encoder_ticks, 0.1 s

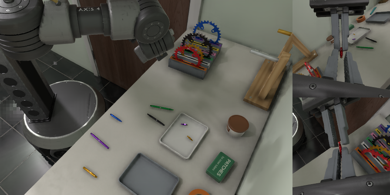R joints 73 52 -78 69 -67 34 171, 584 -332 139, 6 73 -69, 85 32 42, 5. L joints 70 -13 -121 59 23 -12 -133, 575 -300 133, 42 -89 -17, -73 -22 -64, 13. Torso joints 760. Camera 527 -906 594, 3 63 -78, 100 -8 -3
2884,2634,1161,2833,1286,2437,3988,5,2842,1897,677,2720,2304,1911,531,13,760

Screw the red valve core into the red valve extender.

2884,2634,1162,2833,1286,2436,3989,0,2820,1909,735,2729,2268,1919,620,13,760
